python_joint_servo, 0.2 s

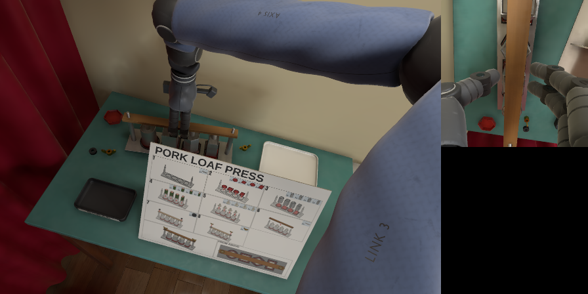R joints 117 24 -119 102 -68 20 -18, 773 -83 963, 0 0 -100, -100 -7 0, 42, tips 0 -33 176, 15 31 178, -15 31 178. Torso joints 628. Base. Camera 284 -190 1608, 56 -2 -83, 16 -98 13
arm.servo_j([2.040, 0.416, -2.077, 1.775, -1.185, 0.352, -0.320])
arm.gripper.move(0.042)
arm.move_thumb(0.000, -0.033, 0.176)
arm.move_index(0.015, 0.031, 0.178)
arm.move_middle(-0.015, 0.031, 0.178)
torso.move(0.628)
base.move(0.000, 0.000, 0.000)

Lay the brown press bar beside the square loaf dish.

arm.servo_j([2.037, 0.417, -2.077, 1.777, -1.183, 0.347, -0.318])
arm.move_thumb(0.000, -0.033, 0.177)
arm.move_index(0.015, 0.032, 0.178)
arm.move_middle(-0.015, 0.032, 0.178)
